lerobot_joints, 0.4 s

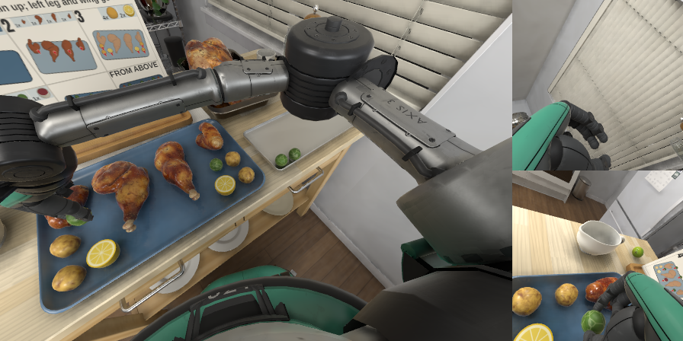R joints 98 -6 -93 95 69 -57 39, 315 270 85, 0 -1 -100, 36 93 -1, 15, tips 14 26 124, 15 67 125, 6 45 63, -10 43 56, -22 42 51. L joints 126 78 -105 120 -38 4 143, 521 142 381, 60 -62 -51, -37 34 -86, 14, tips 15 -32 124, 24 -62 125, 6 -61 125, -10 -40 66, -21 -39 60. Torso joints 269. Base. Head -14 49. Camera 116 -18 412, 55 -16 -82, -25 -97 3
{"right_j1.pos": 97.7, "right_j2.pos": -6.3, "right_j3.pos": -92.6, "right_j4.pos": 95.0, "right_j5.pos": 69.4, "right_j6.pos": -56.9, "right_j7.pos": 39.4, "right_grip.pos": 16, "right_thumb_x.pos": 14.0, "right_thumb_y.pos": 25.9, "right_thumb_z.pos": 124.0, "right_index_x.pos": 15.3, "right_index_y.pos": 67.2, "right_index_z.pos": 125.2, "right_middle_x.pos": 6.4, "right_middle_y.pos": 45.3, "right_middle_z.pos": 62.5, "right_ring_x.pos": -9.9, "right_ring_y.pos": 42.8, "right_ring_z.pos": 56.2, "right_little_x.pos": -21.8, "right_little_y.pos": 41.8, "right_little_z.pos": 50.7, "left_j1.pos": 126.2, "left_j2.pos": 78.3, "left_j3.pos": -104.8, "left_j4.pos": 120.0, "left_j5.pos": -38.3, "left_j6.pos": 4.4, "left_j7.pos": 142.9, "left_grip.pos": 15, "left_thumb_x.pos": 15.2, "left_thumb_y.pos": -32.4, "left_thumb_z.pos": 124.2, "left_index_x.pos": 24.0, "left_index_y.pos": -61.6, "left_index_z.pos": 125.2, "left_middle_x.pos": 6.2, "left_middle_y.pos": -61.4, "left_middle_z.pos": 125.4, "left_ring_x.pos": -9.9, "left_ring_y.pos": -40.1, "left_ring_z.pos": 65.8, "left_little_x.pos": -21.5, "left_little_y.pos": -39.0, "left_little_z.pos": 59.5, "t1.pos": 268.6, "forward.pos": 0.0, "left.pos": 0.0, "turn_left.pos": 0.0, "pan.pos": -14.3, "tilt.pos": 49.5}

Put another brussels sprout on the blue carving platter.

{"right_j1.pos": 85.7, "right_j2.pos": -7.6, "right_j3.pos": -92.3, "right_j4.pos": 92.5, "right_j5.pos": 58.4, "right_j6.pos": -58.6, "right_j7.pos": 37.5, "right_grip.pos": 2, "right_thumb_x.pos": 14.0, "right_thumb_y.pos": 27.4, "right_thumb_z.pos": 123.5, "right_index_x.pos": 15.4, "right_index_y.pos": 65.7, "right_index_z.pos": 124.8, "right_middle_x.pos": 6.5, "right_middle_y.pos": 44.5, "right_middle_z.pos": 63.0, "right_ring_x.pos": -10.0, "right_ring_y.pos": 42.6, "right_ring_z.pos": 56.0, "right_little_x.pos": -21.4, "right_little_y.pos": 41.8, "right_little_z.pos": 50.6, "left_j1.pos": 126.2, "left_j2.pos": 78.3, "left_j3.pos": -104.7, "left_j4.pos": 119.9, "left_j5.pos": -38.3, "left_j6.pos": 4.5, "left_j7.pos": 142.8, "left_grip.pos": 15, "left_thumb_x.pos": 14.9, "left_thumb_y.pos": -31.7, "left_thumb_z.pos": 123.9, "left_index_x.pos": 23.6, "left_index_y.pos": -61.4, "left_index_z.pos": 125.5, "left_middle_x.pos": 6.2, "left_middle_y.pos": -61.8, "left_middle_z.pos": 125.4, "left_ring_x.pos": -9.9, "left_ring_y.pos": -40.1, "left_ring_z.pos": 66.3, "left_little_x.pos": -21.0, "left_little_y.pos": -38.9, "left_little_z.pos": 60.0, "t1.pos": 268.2, "forward.pos": 0.1, "left.pos": 0.0, "turn_left.pos": 0.0, "pan.pos": -14.3, "tilt.pos": 49.5}
